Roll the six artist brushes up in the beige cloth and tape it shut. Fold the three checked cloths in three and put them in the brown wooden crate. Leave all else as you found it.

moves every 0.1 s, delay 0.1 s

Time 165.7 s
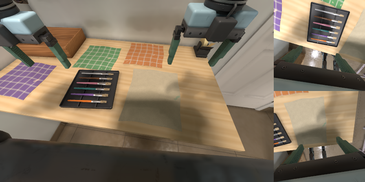C555 R541550308500600500600500492110e608507273 L433553308500600500600501493110e378494255 E504555

hold
E510496
E535485
E569471
E600458
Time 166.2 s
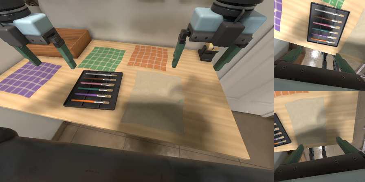C552 R550551302500600500598500480110e612508259 L442554315500600500598501481110e381495269 E511552

E618450
E617451
E597459
E562474
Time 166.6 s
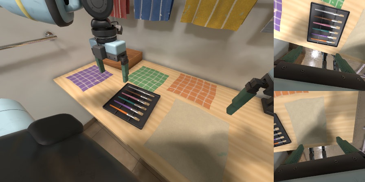C541 R577555269500600500577500437110e613512202 L488558331500600501578500438110e413499318 E539541

hold
hold
hold
hold
